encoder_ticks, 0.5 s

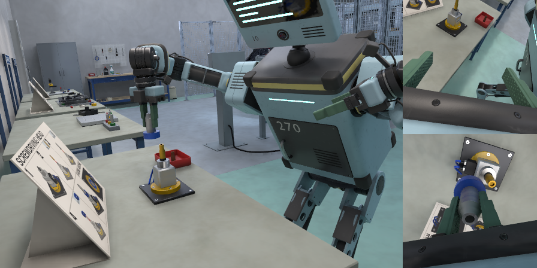R joints -31 130 76 96 -71 97 -153, 519 -293 229, 0 0 -100, -30 95 0, 29. L joints 53 56 21 137 -55 82 -11, 329 224 296, 15 -89 -42, -97 -21 9, 110. Torso joints 356. Base. Camera 1000 614 432, -59 -77 -24, -78 62 -7
1697,3528,2914,3141,1238,3147,310,29,2648,2689,2283,3608,1427,2980,1927,110,356,0,0,2048

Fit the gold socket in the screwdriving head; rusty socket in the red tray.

1691,3573,2927,3173,1252,3129,333,0,2649,2690,2284,3608,1428,2980,1927,110,356,0,0,2048
